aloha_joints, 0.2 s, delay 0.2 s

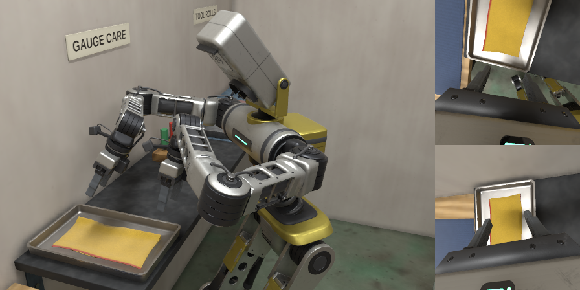R joints 98 27 -87 103 -111 96 -72, 505 -94 1006, 47 -14 -87, -52 -84 -15, 70. L joints 98 28 -79 125 -91 98 -125, 344 51 1004, 25 -3 -97, -66 -73 -15, 70. Torso joints 369. Base. Camera 594 951 1553, -36 -85 -39, -92 39 1
[1.710, 0.481, -1.385, 2.189, -1.582, 1.703, -2.190, 0.64, 1.707, 0.469, -1.519, 1.799, -1.946, 1.674, -1.258, 0.64, 0.369, 0.000, 0.000, 0.000]

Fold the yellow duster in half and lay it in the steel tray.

done
